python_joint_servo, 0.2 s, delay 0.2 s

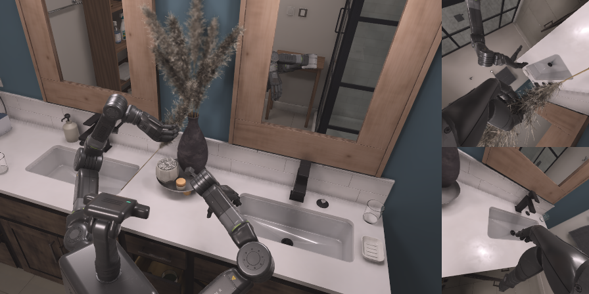R joints 121 12 -86 91 -100 92 -102, 485 36 259, 0 0 -100, 100 0 0, 96, tips 15 -12 123, 21 106 124, 4 106 125, -13 107 122, -28 104 102. L joints 121 59 -49 94 107 -88 -87, 447 285 494, 95 -3 -32, 15 92 37, 18, tips 14 -28 124, 22 -61 125, 4 -60 126, -12 -58 122, -28 -57 109. Torso joints 250. Camera -159 -585 1182, 57 57 -58, 73 -68 6
right.servo_j([2.117, 0.214, -1.493, 1.593, -1.743, 1.614, -1.773])
right.gripper.move(0.096)
right.move_thumb(0.015, -0.012, 0.123)
right.move_index(0.021, 0.106, 0.124)
right.move_middle(0.004, 0.106, 0.125)
right.move_ring(-0.013, 0.107, 0.122)
right.move_little(-0.028, 0.104, 0.102)
left.servo_j([2.106, 1.026, -0.859, 1.635, 1.862, -1.544, -1.522])
left.gripper.move(0.018)
left.move_thumb(0.014, -0.028, 0.124)
left.move_index(0.022, -0.061, 0.125)
left.move_middle(0.004, -0.060, 0.126)
left.move_ring(-0.012, -0.058, 0.122)
left.move_little(-0.028, -0.057, 0.109)
torso.move(0.250)

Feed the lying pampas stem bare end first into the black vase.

right.servo_j([2.119, 0.214, -1.492, 1.592, -1.742, 1.616, -1.774])
left.servo_j([2.228, 1.008, -0.837, 1.597, 1.718, -1.426, -1.517])
left.gripper.move(0.003)
left.move_thumb(0.012, -0.039, 0.121)
left.move_index(0.021, -0.056, 0.123)
left.move_middle(0.004, -0.057, 0.124)
left.move_ring(-0.012, -0.055, 0.121)
left.move_little(-0.028, -0.058, 0.109)
torso.move(0.249)
